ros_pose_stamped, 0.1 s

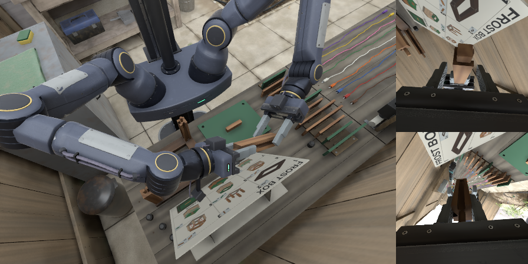R 504 58 319, -5 90 -42, -76 -31 -57, 29. L 494 133 293, 51 -83 -24, 76 31 57, 55. Base. Camera 646 -93 777, -46 11 -88, 39 92 -9
right_pose: {position: {x: 0.5044, y: 0.0576, z: 0.3195}, orientation: {x: -0.772, y: 0.340, z: 0.242, w: 0.479}}
right_gripper: {position: 0.0293}
left_pose: {position: {x: 0.4939, y: 0.1335, z: 0.2931}, orientation: {x: 0.574, y: 0.537, z: -0.121, w: 0.606}}
left_gripper: {position: 0.0552}
base: {forward: 0.0000, left: 0.0000, turn_left: 0.000}

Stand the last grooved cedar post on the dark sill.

right_pose: {position: {x: 0.5034, y: 0.0495, z: 0.3233}, orientation: {x: -0.774, y: 0.338, z: 0.241, w: 0.478}}
right_gripper: {position: 0.0002}
left_pose: {position: {x: 0.4753, y: 0.1596, z: 0.2997}, orientation: {x: 0.583, y: 0.536, z: -0.118, w: 0.600}}
base: {forward: -0.0002, left: 0.0000, turn_left: 0.000}
